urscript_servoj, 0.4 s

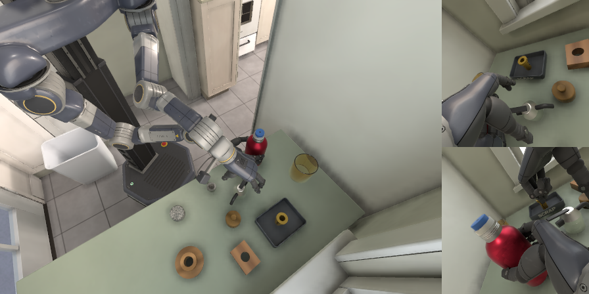R joints -51 24 28 77 -43 -26 113, 633 64 86, 64 71 -28, 74 -67 -1, 67, tips 15 7 125, 21 88 126, 4 90 125, -12 89 121, -27 86 109. L joints -49 71 45 41 -62 -69 32, 649 -94 105, 0 0 -100, -99 -17 0, 96, tips 15 12 123, 23 -106 124, 6 -101 125, -10 -40 66, -21 -40 59. Torso joints 548. Camera 717 -346 736, -26 46 -85, 88 48 -1
servoj([-0.8821, 0.4182, 0.4805, 1.3498, -0.7506, -0.4468, 1.9691]) # right
rq_move(77) # right
set_thumb([0.015, 0.007, 0.125]) # right
set_index([0.021, 0.088, 0.126]) # right
set_middle([0.004, 0.090, 0.125]) # right
set_ring([-0.012, 0.089, 0.121]) # right
set_little([-0.027, 0.086, 0.109]) # right
servoj([-0.8511, 1.2434, 0.7851, 0.7204, -1.0806, -1.2098, 0.5506]) # left
rq_move(0) # left
set_thumb([0.015, 0.012, 0.123]) # left
set_index([0.023, -0.106, 0.124]) # left
set_middle([0.006, -0.101, 0.125]) # left
set_ring([-0.010, -0.040, 0.066]) # left
set_little([-0.021, -0.040, 0.059]) # left
set_torso([0.548])

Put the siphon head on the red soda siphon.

servoj([-0.8824, 0.4178, 0.4813, 1.3495, -0.7514, -0.4445, 1.9715]) # right
rq_move(116) # right
set_thumb([0.017, 0.054, 0.113]) # right
set_index([0.020, 0.063, 0.123]) # right
set_middle([0.004, 0.074, 0.123]) # right
set_ring([-0.013, 0.083, 0.122]) # right
servoj([-0.8432, 1.2209, 0.7863, 0.7082, -1.0691, -1.1810, 0.5537]) # left
rq_move(38) # left
set_thumb([0.015, 0.001, 0.124]) # left
set_index([0.023, -0.094, 0.125]) # left
set_middle([0.006, -0.095, 0.125]) # left
